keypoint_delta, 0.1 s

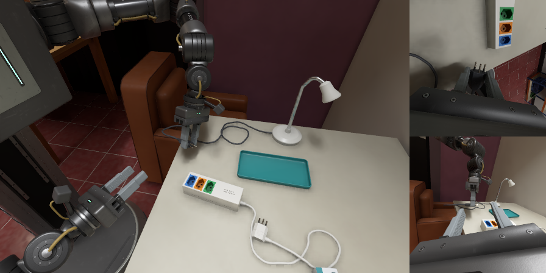R -177 419 325, 60 -8 80, 71 -42 -57, 58. L -58 486 500, -16 91 -38, -62 -39 -67, 34. Camera 569, -1 67 74, 100 2 0

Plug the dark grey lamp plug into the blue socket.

R500500500 L501497502507492489482491481
